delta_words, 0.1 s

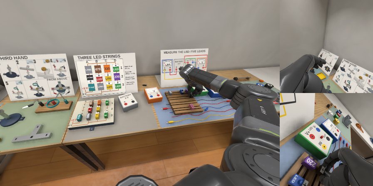R 396 511 541, 1 100 -9, 99 0 15, 15, tips 15 31 124, 23 62 125, 6 60 125, -10 40 65, -21 39 59. L -510 120 129, -13 60 79, 93 35 -11, 96, tips 15 12 123, 21 -106 124, 4 -106 125, -13 -107 122, -28 -104 102. Base. Head -25 40. Camera 561, 2 69 73, 100 -3 0

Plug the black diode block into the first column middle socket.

R left 5 up 40 tipaway 0 close 15t502522492i498489496m499489495r500500497l501500497 L right 0 tipaway 0 B500500500 E501500
